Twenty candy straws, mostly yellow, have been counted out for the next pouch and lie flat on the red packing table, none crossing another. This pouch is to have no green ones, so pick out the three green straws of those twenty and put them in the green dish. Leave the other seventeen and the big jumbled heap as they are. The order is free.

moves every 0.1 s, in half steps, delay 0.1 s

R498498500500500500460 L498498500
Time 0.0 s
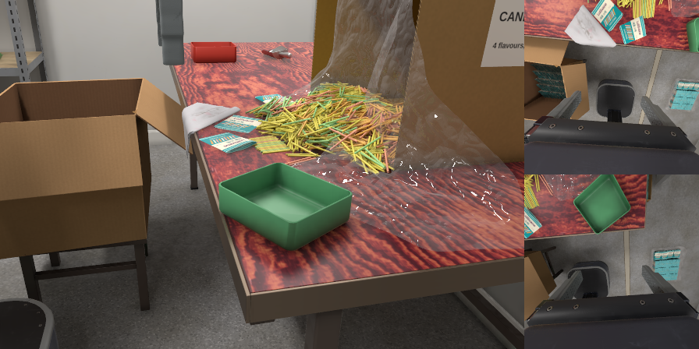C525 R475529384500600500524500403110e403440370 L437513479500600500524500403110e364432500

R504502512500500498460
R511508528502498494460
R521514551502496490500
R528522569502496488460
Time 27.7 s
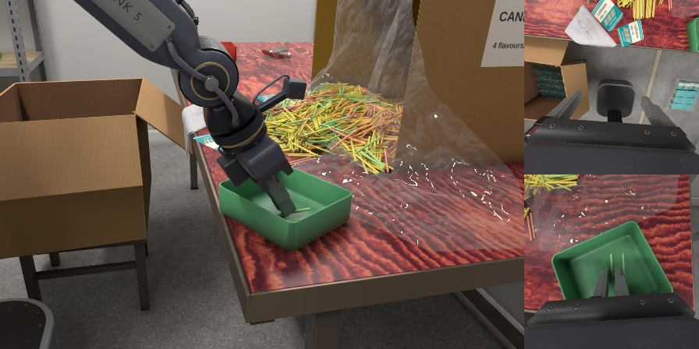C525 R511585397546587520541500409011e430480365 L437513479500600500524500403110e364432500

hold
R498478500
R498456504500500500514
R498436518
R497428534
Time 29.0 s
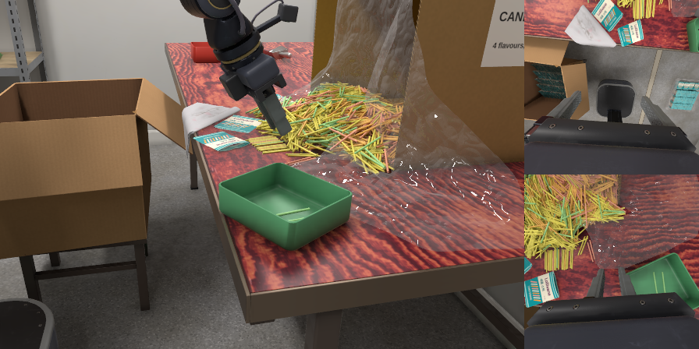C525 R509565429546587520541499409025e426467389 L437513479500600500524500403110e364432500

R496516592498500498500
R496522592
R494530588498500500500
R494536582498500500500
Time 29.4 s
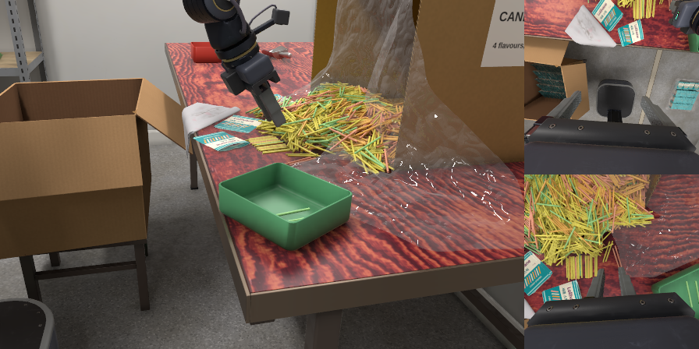C525 R508569450547586519541498409025e426472405 L437513479500600500524500403110e364432500

R496544566498500498500
R497548548
R497544528
R498536512
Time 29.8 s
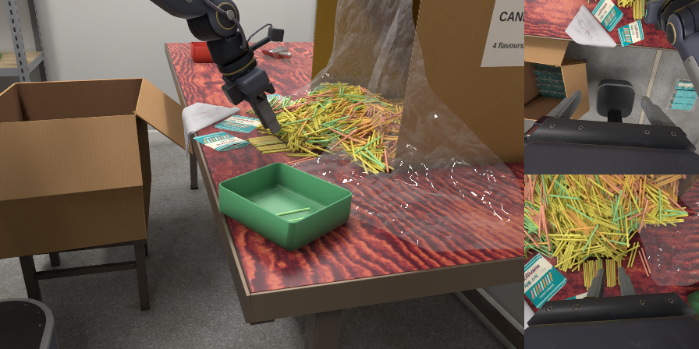C525 R507579465547587517541496409025e425484418 L436513479500600500524500403110e364432500

R498522504
R498508500
R498502498
R498500498
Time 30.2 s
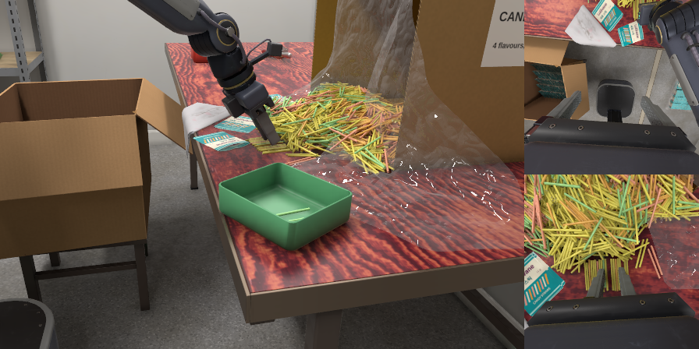C525 R507584467547587517540496409025e426488420 L436513479500600500524500403110e364432500

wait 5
R498498498
hold
R498498498
hold
hold
hold
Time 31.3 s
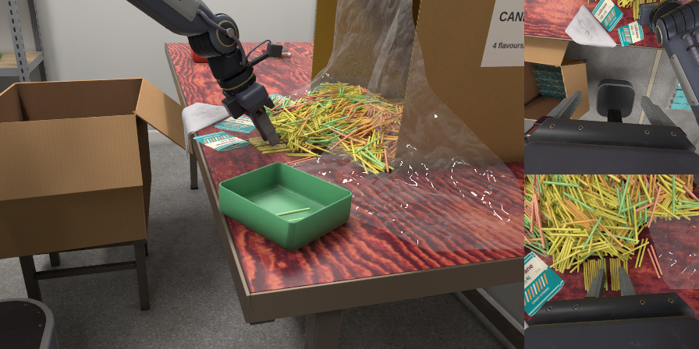C525 R507584466547587517541496409025e426489420 L436513479500600500524500403110e364432500

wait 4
R498502500498498498500
R496506502498496498500
R496506502
R498506500
R496504498
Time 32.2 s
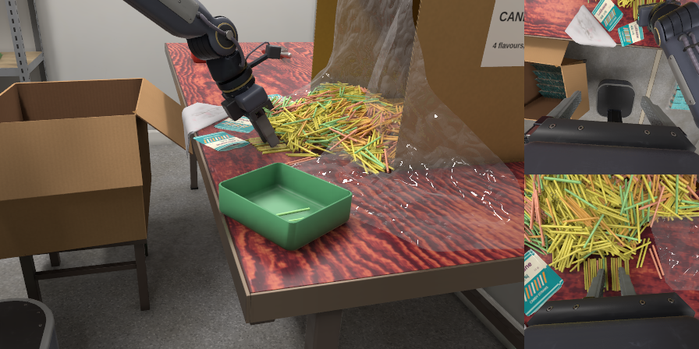C525 R507585467547586517542495409025e426489420 L436513479500600500524500403110e364432500

R490504496
R482504492
R476504487
R470504485
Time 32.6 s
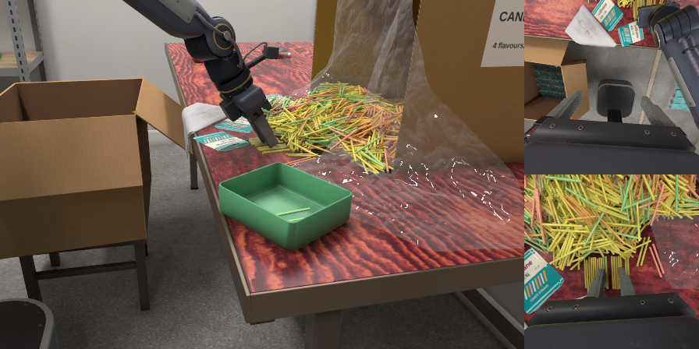C525 R505585466548586518542496409025e425487420 L437513479500600500524500403110e364432500

R466504485
R468504485
R474504489
R482504492
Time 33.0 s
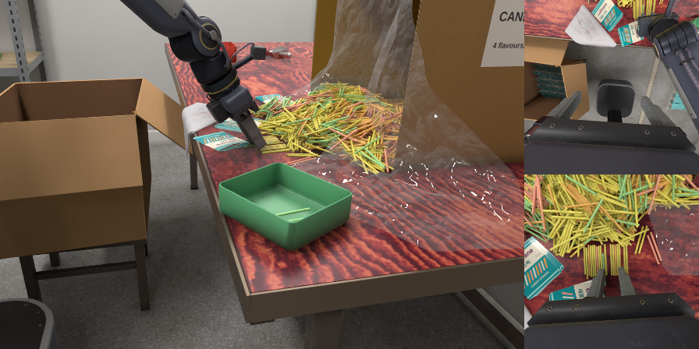C525 R500585463548586518542496409025e423482421 L436513479500600500524500403110e364432500

R488504494
R494498496
R496494500500500502486
R494494510
